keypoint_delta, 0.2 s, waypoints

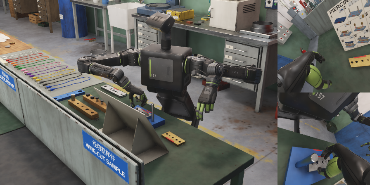R -28 847 1732, 5 99 -12, 100 -4 9, 34, tips 15 22 125, 24 72 125, 7 71 125, -10 40 66, -22 39 59. L 292 750 1415, 0 100 1, 50 -1 86, 69, tips 15 -5 124, 23 -89 126, 6 -89 125, -10 -40 66, -21 -39 59. Base. Camera 939, -1 41 91, 100 3 0

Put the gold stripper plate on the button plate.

R478484503499500509490501493t500499500i500500500m500501500r500500500l500500500 L470532517510499501489500501t500504500i500497500m500497500r500500500l500500499
